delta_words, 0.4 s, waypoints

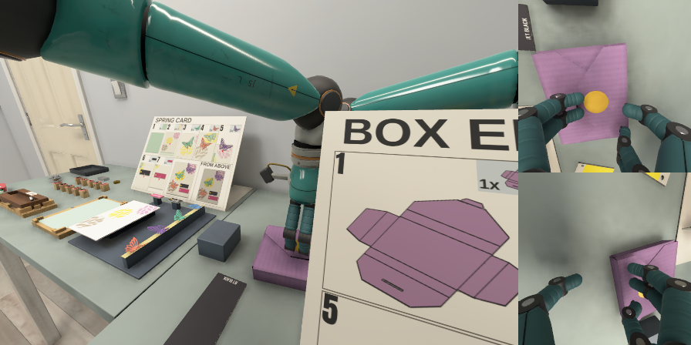R 161 220 328, -13 96 -26, -38 -29 -88, 63, tips 0 -39 139, 12 39 143, -12 42 143. L 84 215 282, 2 100 7, 40 -7 91, 49, tips 0 32 132, 12 -34 136, -12 -35 136. Base. Camera 261, 0 30 95, 100 0 0

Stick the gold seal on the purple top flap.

R right 30 up 50 near 11 tipaway 0 open 7t500496505i500504502m500502504 L left 34 up 40 away 1 tipaway 0 open 15t500510509i500494506m500494506 B499500500
